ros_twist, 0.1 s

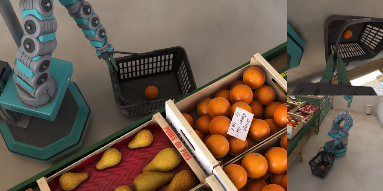R 322 274 312, 43 -24 -87, 85 44 30, 10. Camera 673 -607 2066, -9 40 -91, 97 26 2

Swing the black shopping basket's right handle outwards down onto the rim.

twist: {linear: {x: -0.042, y: -0.016, z: -0.118}, angular: {x: -0.10, y: 0.03, z: -0.03}}
gripper: {position: 0.008}
